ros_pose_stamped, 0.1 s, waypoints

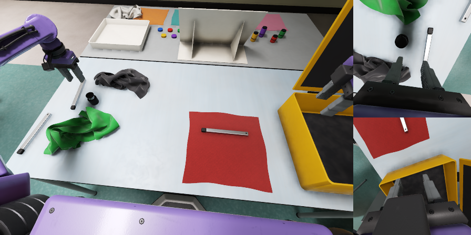R 432 -389 262, 0 -1 -100, 99 -16 0, 50. L 589 497 130, 0 0 -100, -1 100 0, 44. Base. Head 6 57. Camera 119 7 614, 54 5 -84, 10 -100 0
right_pose: {position: {x: 0.4324, y: -0.3886, z: 0.2624}, orientation: {x: 0.761, y: 0.648, z: -0.001, w: 0.004}}
right_gripper: {position: 0.0500}
left_pose: {position: {x: 0.5892, y: 0.4975, z: 0.1295}, orientation: {x: 0.003, y: -1.000, z: 0.002, w: 0.002}}
left_gripper: {position: 0.0438}
base: {forward: 0.0000, left: 0.0000, turn_left: 0.000}
head: {pan: 0.098, tilt: 1.001}

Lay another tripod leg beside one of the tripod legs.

right_pose: {position: {x: 0.4325, y: -0.3889, z: 0.2621}, orientation: {x: 0.764, y: 0.646, z: -0.002, w: 0.001}}
left_pose: {position: {x: 0.5992, y: 0.5408, z: 0.1004}, orientation: {x: 0.026, y: -1.000, z: -0.001, w: 0.001}}
left_gripper: {position: 0.0429}
base: {forward: 0.0000, left: 0.0000, turn_left: 0.001}
head: {pan: 0.095, tilt: 0.998}
